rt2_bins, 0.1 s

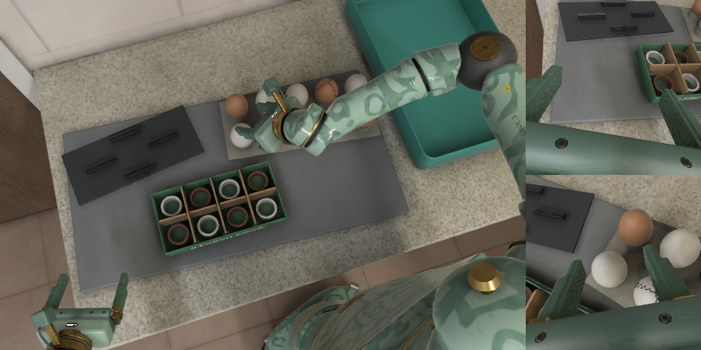R 560 -67 142, 68 19 -71, 27 -96 0, 61. L 448 364 172, 69 -48 -54, -57 -82 0, 100. Base. Camera 188 166 1044, 27 -19 -94, -58 -81 0

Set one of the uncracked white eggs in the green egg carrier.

0 130 133 121 128 128 130 115 128 128 128 128 128 128 23 128 128 128
